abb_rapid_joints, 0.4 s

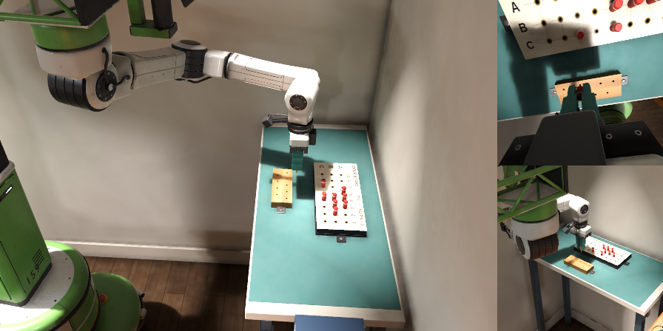R joints -78 73 93 84 -74 -86 -15, 761 270 914, 0 0 -100, 14 -99 0, 11. Torso joints 482. Base. Camera 861 -804 1778, -17 76 -63, 98 21 -1
MoveAbsJ [-78.1,73.2,92.8,84.2,-73.7,-85.7,-15.0], vmax, fine, tool0;
g_MoveTo 10.6;
Set_torso [481.6];
Set_base [0.0,0.0,0.0];

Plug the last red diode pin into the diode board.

MoveAbsJ [-65.2,72.2,89.9,79.1,-72.6,-86.8,-22.3], vmax, fine, tool0;
g_MoveTo 0.0;
